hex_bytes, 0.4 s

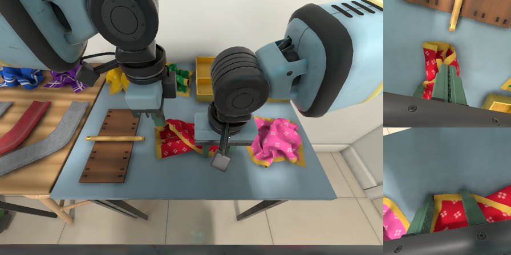R 61 351 176, 0 100 -1, -100 0 1, 42. L -71 277 221, 1 100 1, 0 -1 100, 1. Base. Head 0 54. Camera 366, 0 81 58, 100 0 0

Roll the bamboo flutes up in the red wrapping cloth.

80980384C8008008009E4800800800800800800FFF800800800800800
